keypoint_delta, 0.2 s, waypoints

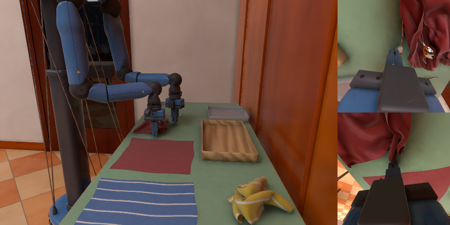R -71 449 1131, 0 100 0, 99 0 -13, 2. L 30 436 1297, 0 100 0, -86 0 51, 4. Base. Camera 468, 0 29 96, 100 1 0

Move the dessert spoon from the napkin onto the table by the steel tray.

R499501500496499499505499498 L507497511498501502505501498 B500500500
